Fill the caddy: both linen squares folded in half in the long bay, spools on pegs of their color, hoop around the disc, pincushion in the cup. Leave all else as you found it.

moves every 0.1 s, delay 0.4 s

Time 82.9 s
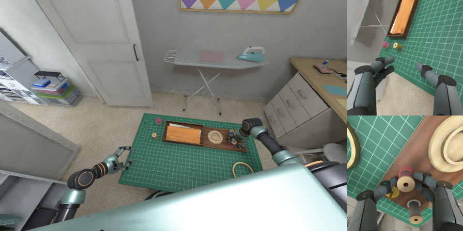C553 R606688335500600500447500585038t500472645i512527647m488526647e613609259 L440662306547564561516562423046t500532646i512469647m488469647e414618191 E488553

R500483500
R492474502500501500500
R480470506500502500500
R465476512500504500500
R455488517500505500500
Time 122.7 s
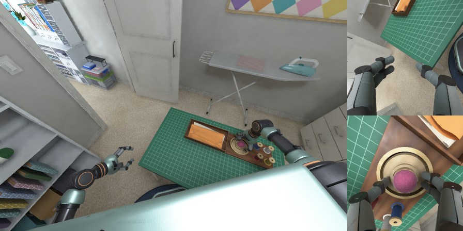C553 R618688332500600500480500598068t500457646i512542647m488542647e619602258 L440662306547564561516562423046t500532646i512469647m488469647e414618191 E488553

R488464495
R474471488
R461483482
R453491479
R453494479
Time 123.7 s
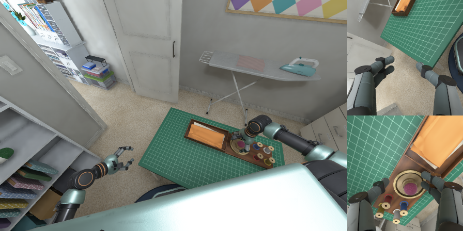C553 R599670323500600500480500598068t500457646i512542646m488542646e630586255 L440662306547564561516562423046t500532646i512469647m488469647e414618191 E488553

R477498490
R488500495
hold
R499501500
hold
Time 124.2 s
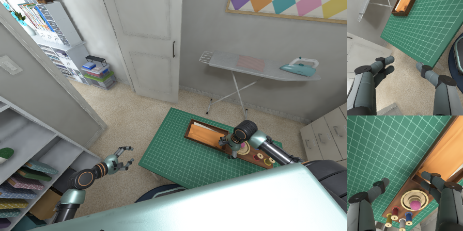C553 R578667314500600500480500598068t500457646i512542646m488542646e619603247 L440662306547564561516562423046t500532646i512469647m488469647e414618191 E488553

hold
hold
hold
hold
hold
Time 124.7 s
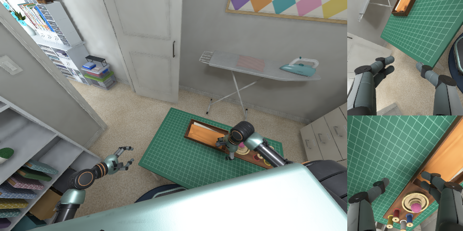C553 R574667313500600500480500598068t500457646i512542646m488542646e615607245 L440662306547564561516562423046t500532646i512469647m488469647e414618191 E488553

hold
hold
hold
hold
hold
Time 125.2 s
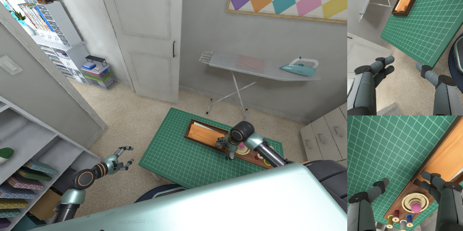C553 R575667313500600500480500598068t500457646i512542646m488542646e616607245 L440662306547564561516562423046t500532646i512469647m488469647e414618191 E488553

hold
hold
hold
hold
hold
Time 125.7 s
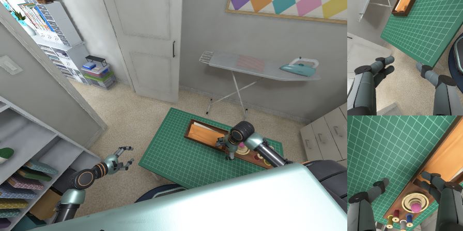C553 R574667313500600500480500598068t500457646i512542646m488542646e616607245 L440662306547564561516562423046t500532646i512469647m488469647e414618191 E488553

done
